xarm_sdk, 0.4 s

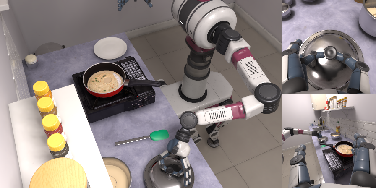R 407 -88 378, 40 91 -7, 92 -40 0, 126, tips 0 -75 145, 23 74 147, 0 74 147, -23 74 147. L 557 624 52, 57 51 -65, 61 -79 -8, 18, tips 0 22 129, 23 -78 145, 0 -15 131, -23 -81 144. Camera 867 1054 1176, -25 -59 -77, -92 40 0
right.set_servo_cartesian([407.4, -87.9, 377.5, 177.3, -86.0, 69.2])
right.set_gripper_position(850)
right.move_thumb(0.0, -75.3, 145.1)
right.move_index(23.0, 73.6, 146.7)
right.move_middle(0.0, 73.6, 146.7)
right.move_ring(-23.0, 73.6, 146.7)
left.set_servo_cartesian([556.8, 624.5, 51.7, -173.1, -49.2, 32.6])
left.set_gripper_position(124)
left.move_thumb(0.0, 21.5, 129.4)
left.move_index(23.0, -77.5, 145.1)
left.move_middle(0.0, -14.5, 130.5)
left.move_ring(-23.0, -80.7, 143.9)

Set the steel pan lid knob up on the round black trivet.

right.set_servo_cartesian([407.1, -87.9, 377.5, 176.5, -86.0, 69.9])
left.set_servo_cartesian([557.6, 624.3, 43.0, -173.2, -49.2, 32.6])
left.set_gripper_position(24)
left.move_thumb(0.0, 0.7, 115.4)
left.move_index(23.0, -77.6, 145.1)
left.move_middle(0.0, 15.5, 106.5)
left.move_ring(-23.0, -76.9, 145.7)
